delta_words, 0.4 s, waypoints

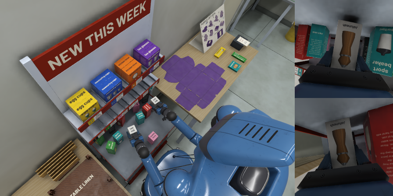R 152 1402 721, -56 44 70, -78 0 -62, 60. L -23 1385 462, -39 44 81, -90 0 -44, 60. Base. Camera 2160, 6 87 48, 100 -7 0

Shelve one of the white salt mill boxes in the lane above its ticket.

R right 0 close 3 L right 18 up 151 away 55 ccw 11 close 3 B500500500
